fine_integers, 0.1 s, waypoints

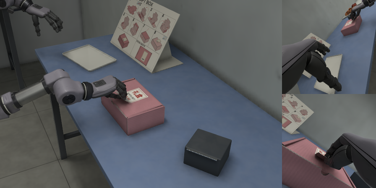R 648 -233 100, 64 10 -77, 75 13 64, 0, tips 15 40 124, 21 52 125, 5 53 125, -11 52 121, -29 50 110. L 450 300 173, 25 -18 -95, -78 54 -31, 96, tips 15 11 123, 26 -104 125, 5 -104 126, -16 -104 122, -39 -101 104. Base. Camera 371 -1279 802, 27 79 -54, 95 -33 0
64846,-23331,10033,16701,19831,7140,0,1530,3974,12390,2086,5203,12460,500,5254,12488,-1117,5155,12102,-2864,4986,10966,44999,30041,17271,-13729,26321,-4211,9600,1495,1084,12345,2577,-10396,12471,500,-10428,12550,-1592,-10416,12170,-3940,-10054,10402,0,0,0

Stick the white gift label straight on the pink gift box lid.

64826,-23354,10038,16708,19831,7143,84,1617,4387,12259,2089,4886,12327,500,5029,12383,-1123,5047,12118,-2923,5064,10967,45058,29996,17288,-13707,26366,-4152,9536,1528,1041,12360,2601,-10327,12496,500,-10378,12550,-1568,-10376,12151,-3942,-10051,10406,11,35,-6
